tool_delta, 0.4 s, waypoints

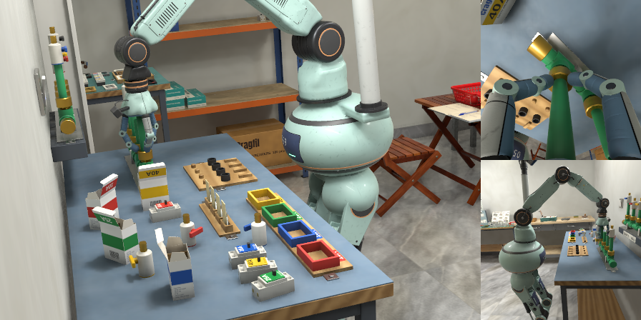R -291 459 1619, -1 100 1, -50 -1 86, 25, tips 0 -19 144, 19 8 145, -18 12 145. Base. Camera 574, -2 30 95, 100 8 0

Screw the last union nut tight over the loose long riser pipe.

R499500503500500602485t500504499i488496495m509493495 B500500500
